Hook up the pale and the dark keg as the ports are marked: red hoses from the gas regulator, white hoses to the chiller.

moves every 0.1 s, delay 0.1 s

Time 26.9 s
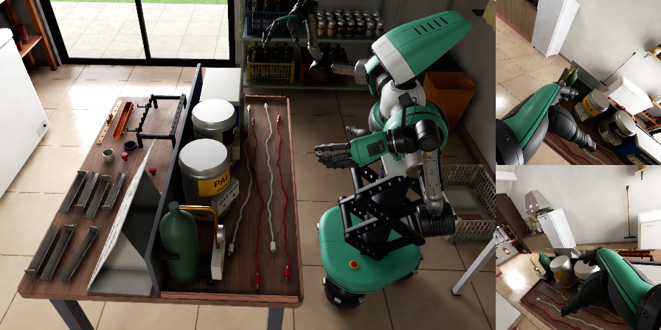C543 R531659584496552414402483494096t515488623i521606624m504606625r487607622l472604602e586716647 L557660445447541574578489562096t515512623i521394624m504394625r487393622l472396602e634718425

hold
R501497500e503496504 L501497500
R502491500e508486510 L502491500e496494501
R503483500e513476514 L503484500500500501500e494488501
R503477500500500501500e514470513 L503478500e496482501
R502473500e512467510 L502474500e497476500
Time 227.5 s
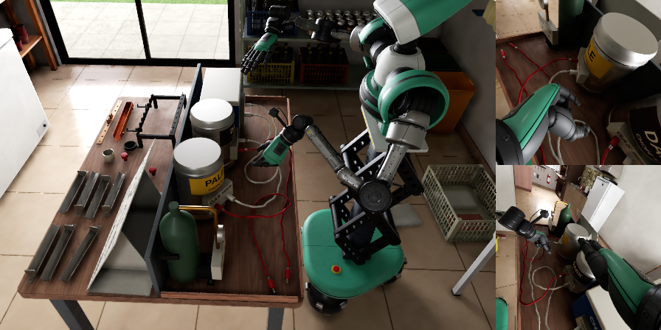C543 R518683571508596474431487429030t555604574i527644596m504654602r482645598l460622585e584678655 L507732505450569552537462585028t515483625i515424626m507456574r490460566l479461560e596716445

B500564500
B500565500
B500566500
B500566501
B501566501
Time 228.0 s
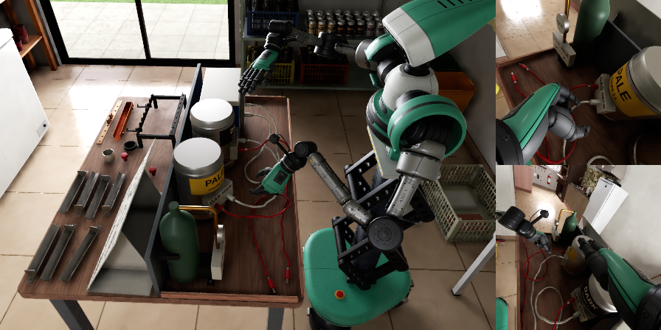C543 R516683537508596474431487429030t555604574i527644596m504654602r482645598l460622585e583678622 L505732471450569552537462585028t515483625i515424626m507456574r490460566l479461560e594716411

B501566500
B500566500
B500565500
B500565501
B501563500
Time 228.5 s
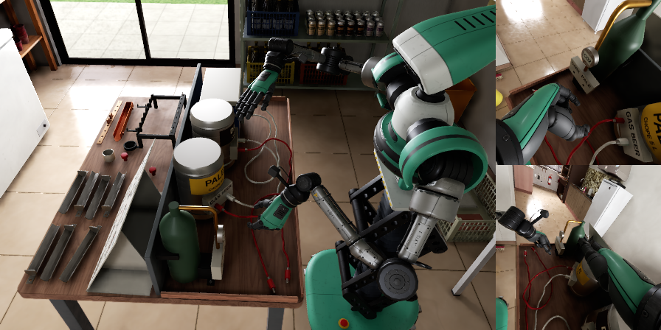C543 R514683502508596474431487429030t555604574i527644596m504654602r482645598l460622585e581678587 L503732436450569552537462585028t515483625i515424626m507456574r490460566l479461560e592716377

B500562500
B500560500
B500558500
B501555500
B501553500
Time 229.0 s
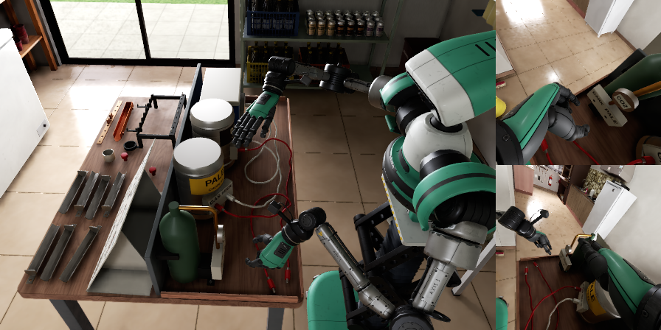C543 R513683470508596474431487429030t555604574i527644596m504654602r482645598l460622585e579678555 L502732404450569552537462585028t515483625i515424626m507456574r490460566l479461560e590716345

B500550501
B500547501
B500544500
B500541500
B500537500
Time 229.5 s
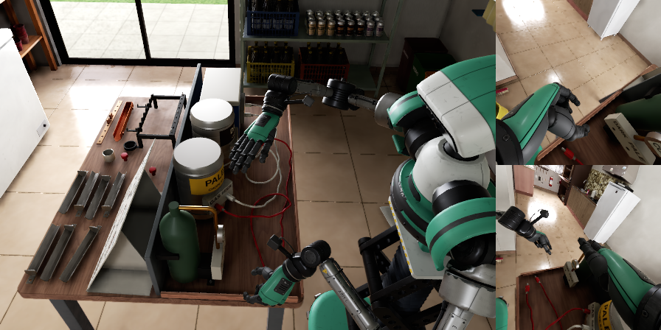C543 R511683445508596474431487429030t555604574i527644596m504654602r482645598l460622585e577678529 L500732379450569552537462585028t515483625i515424626m507456574r490460566l479461560e589716319

B500533500
B501530500
B500526500
B500522500
B500517500
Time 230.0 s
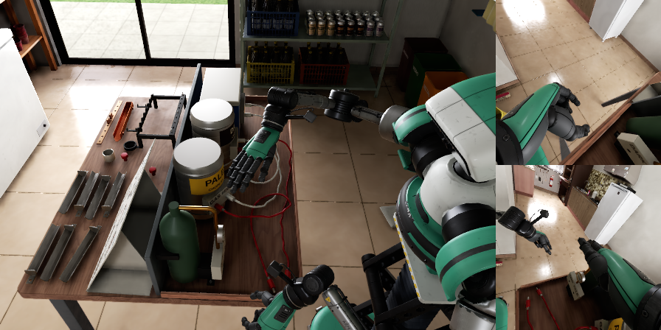C543 R510683429508596474431487429030t555604574i527644596m504654602r482645598l460622585e576678512 L499732363450569552536462585028t515483625i515424626m507456574r490460566l479461560e588716302

B500513500
B500509500
hold
hold
hold
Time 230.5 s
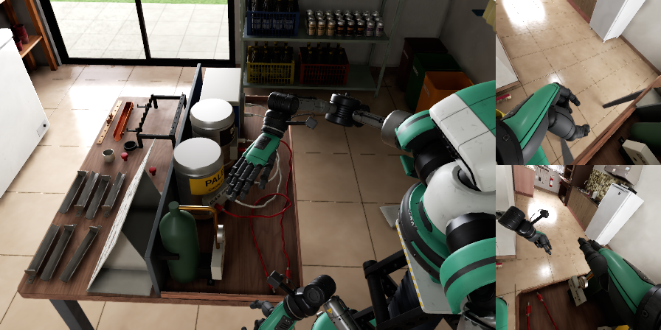C543 R510683424508596474431487429030t555604574i527644596m504654602r482645598l460622585e576678506 L499732358450569552537462585028t515483625i515424626m507456574r490460566l479461560e588716296

hold
hold
hold
Ri500499501
Rt512490506i497494507m500490509r500498502
